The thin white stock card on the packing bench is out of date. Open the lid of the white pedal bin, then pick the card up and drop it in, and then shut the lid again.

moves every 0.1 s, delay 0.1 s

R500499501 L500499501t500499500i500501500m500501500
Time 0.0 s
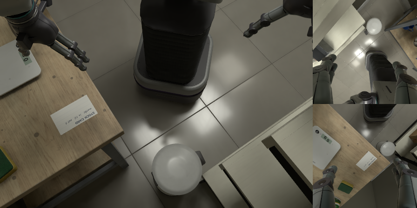C569 R437633333500600500598500480126t500425646i512574647m488574647e401600417 L569618335500600500402500520126t500575645i512426647m488426647e638603383

L497503502500500501500t500494500i500506500m500506500
L493510503501499503500t500488500i500512500m500512500e501511490
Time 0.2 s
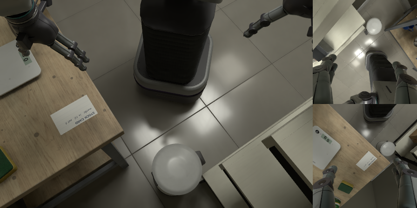C569 R437633333500600500598500480126t500425646i512574647m488574647e401600417 L569618335500600500402500520126t500574646i512427647m488427647e638603383

L487521505503498506500t500488500i500512500m500512500
L480534506504496509500t500490500i500511500m500511500e508526486
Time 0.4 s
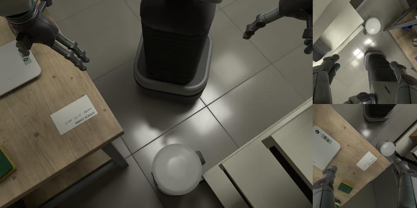C569 R437633333500600500598500480126t500425646i512574647m488574647e401600417 L567621336497600501402497520114t500566646i512435647m488435647e638605382

L475543507505495512500t500493500i500511500m500511500e511530487
R500498502 L472547508506494513500t500495500i500511500m500511500
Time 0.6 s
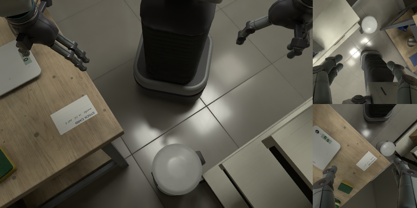C569 R437633332500600500598500480126t500425646i512574647m488574647e401600416 L562629337491599504402490517102t500560646i512441647m488441647e640609380

L472548508506494514500t500495500i500510500m500510500
L472549509506494514500t500494500i500504500m500504500
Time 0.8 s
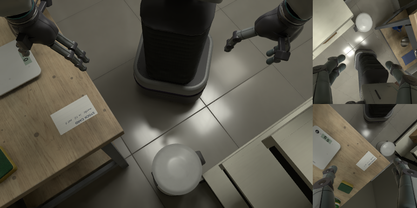C569 R437633333500600500598500480126t500425646i512574647m488574647e401600417 L556639338481598508403481512092t500557646i512448647m488448647e643615378

L473549507506493514500t500493500i500503500m500503500e511524499
L473548506507492514500t500499500i500503500m500503500
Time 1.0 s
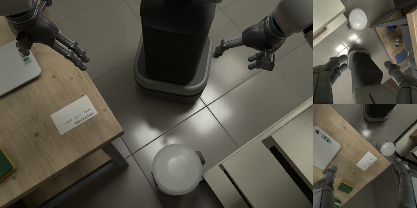C569 R437633333500600500598500480126t500425646i512574647m488574647e401600417 L550649340472595511405471507085t500554646i512451647m488451647e645621377

L474548506507491515500t500488500i500513499m500513499
L475550506507490515500t500498500i500501500m500501500
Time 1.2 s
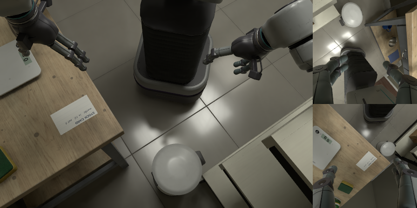C569 R437633333500600500598500480126t500425646i512574647m488574647e401600417 L545659341462592514408462499081t500552646i512453647m488453647e647625377

L476551506508489515500t500493500i500503500m500503500
L477549504508489514500t500502499i500494500m500494500e506523500
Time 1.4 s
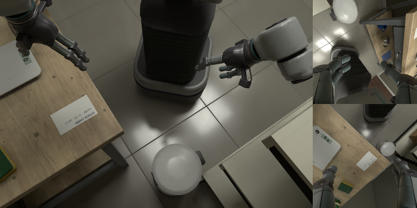C569 R437633333500600500598500480126t500425646i512574647m488574647e401600417 L539670342452586515412453491072t500547646i512457647m488457647e649631377

L479548503508488514500e505520501
L481545502508488514500
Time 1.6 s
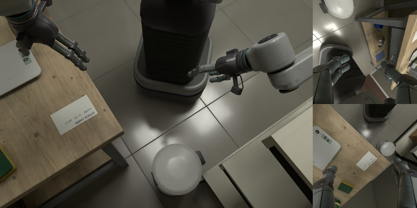C569 R437633333500600500598500480126t500425646i512574647m488574647e401600417 L534680342443580516418446481074t500546646i512455647m488455647e651636377

L484543501509487513500t500501500
L487541500510486512500
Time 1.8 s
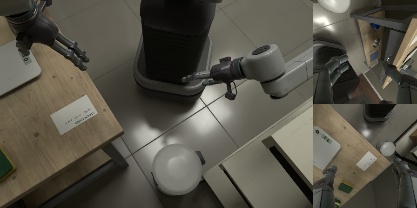C569 R437633333500600500598500480126t500425646i512574647m488574647e401600417 L530689343434573516426440471077t500548645i512453647m488453647e652640378

L491536499509486511500
L493534498509486511500
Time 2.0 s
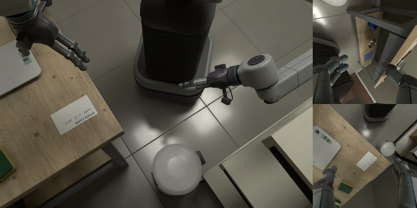C569 R437633333500600500598500480126t500425646i512574647m488574647e401600417 L527697342427567514434437459078t500548645i512453646m488453646e653645378

L497529496510486511500
L500525495510486510500
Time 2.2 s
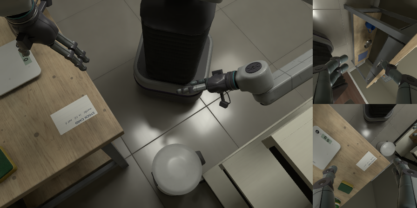C569 R437633333500600500598500480126t500425646i512574647m488574647e401600417 L526704342421560511444435449078t500548645i512453646m488453646e654649379

L503520493510486509500
L506516492510486507500
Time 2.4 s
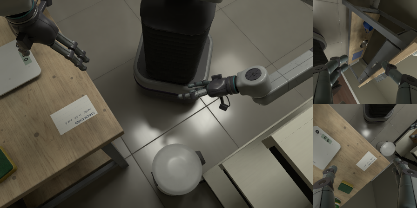C569 R437633333500600500598500480126t500425646i512574647m488574647e401600417 L526709340416554507453436439078t500548645i512453646m488453646e655653381

L508511493509488506500
L507506495506491504500
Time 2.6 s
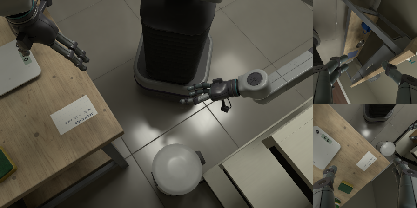C569 R437633333500600500598500480126t500425646i512574647m488574647e401600417 L528712338413549503463439430078t500548645i512453646m488453646e656656383

L505502497503495502500
L501499499501498501500
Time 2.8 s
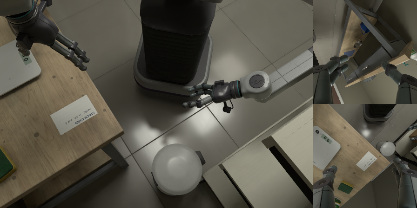C569 R437633333500600500598500480126t500425646i512574647m488574647e401600417 L529713337412547500468441426078t500548645i512453646m488453646e657657385

L500499501
hold
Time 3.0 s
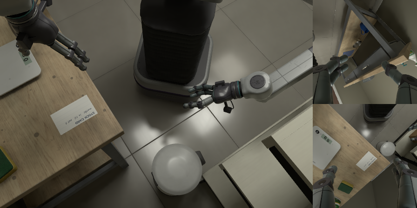C569 R437633333500600500598500480126t500425646i512574647m488574647e401600417 L529713337412547499469441425078t500548645i512453646m488453646e658657386

hold
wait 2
L499496502
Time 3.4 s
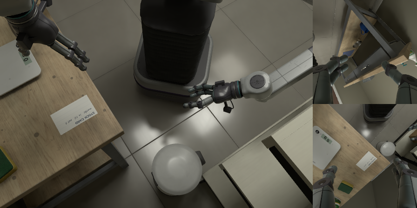C569 R437633333500600500598500480126t500425646i512574647m488574647e401600417 L529713337412547499469441426078t500548645i512453646m488453646e658658386

hold
hold
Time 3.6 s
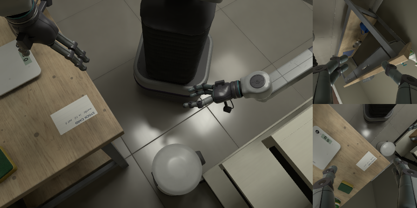C569 R437633333500600500598500480126t500425646i512574647m488574647e401600417 L529713337412547499469441425078t500548645i512453646m488453646e658657386

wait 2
L499498500500499500500
L497498499501498501500
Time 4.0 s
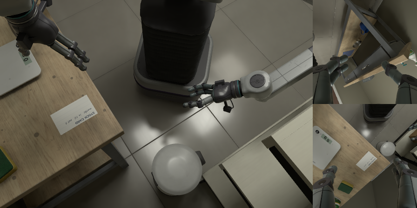C569 R437633333500600500598500480126t500425646i512574647m488574647e401600417 L529713337412547499469441425078t500548645i512453646m488453646e658657386

L494497497502497502500
L492497495503496503500
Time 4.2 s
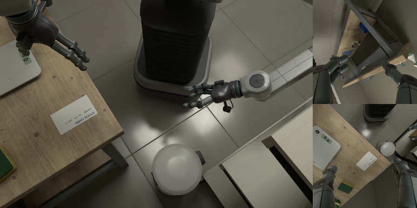C569 R437633333500600500598500480126t500425646i512574647m488574647e401600417 L528712337411546498471441424078t500548645i512453646m488453646e658657386

L491497493503494503500
L490498492504493504500
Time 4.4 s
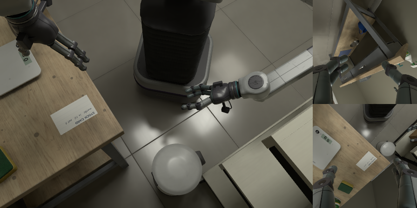C569 R437633333500600500598500480126t500425646i512574647m488574647e401600417 L526712335410544497475442422078t500548645i512453646m488453646e657658384

L488497490505492505500
L487498488506490506500
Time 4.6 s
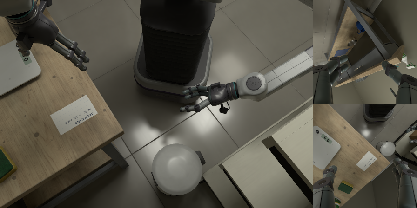C569 R437633333500600500598500480126t500425646i512574647m488574647e401600417 L524712333409542493480444419078t500548645i512453646m488453646e656659383

L487500486507489506500e493519493
L488502485508487505500e493522494
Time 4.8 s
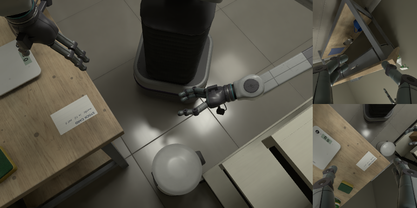C569 R437633333500600500598500480126t500425646i512574647m488574647e401600417 L522712330408538489489447416078t500548645i512453646m488453646e655661382

L489504484509486505500e492522495
L490505483511485506500e492523496
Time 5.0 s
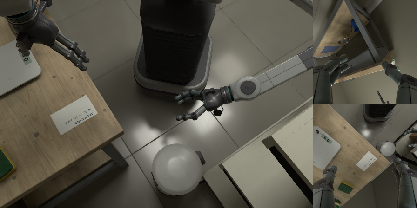C569 R437633333500600500598500480126t500425646i512574647m488574647e401600417 L519712327408536483498452412078t500548645i512453646m488453646e654666381

L492509483512484506500
L495514484513483505500
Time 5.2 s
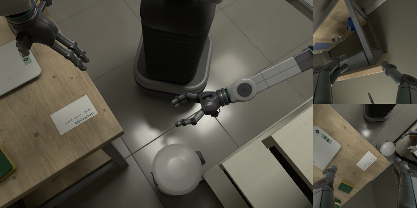C569 R437633333500600500598500480126t500425646i512574647m488574647e401600417 L517714323409534476509460409078t500548645i512453646m488453646e652670380

L498517484515483504500
L502521485516483503500e492527506
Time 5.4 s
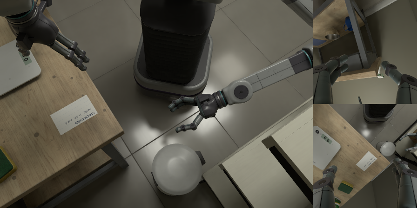C569 R437633333500600500598500480126t500425646i512574647m488574647e401600417 L516717319411533469521470407078t500548645i512453646m488453646e651675381

L505525487517482503500e492530509
L509530491518482502500e493531512
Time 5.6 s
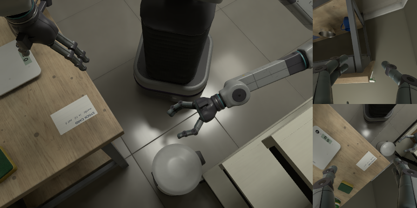C569 R437633333500600500598500480126t500425646i512574647m488574647e401600417 L517722315414536463533482407078t500548645i512453646m488453646e650680382

L512533493518482501500e493529513
L513534496518484500500e493528515
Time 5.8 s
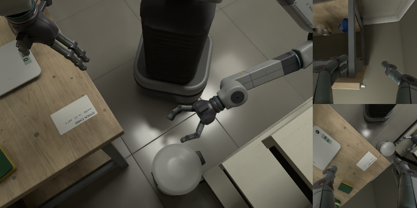C569 R437633333500600500598500480126t500425646i512574647m488574647e401600417 L519729313419540457545494411078t500548645i512453646m488453646e649686384

L516536500519484500500e494526517
L518537505519485499500e495524518
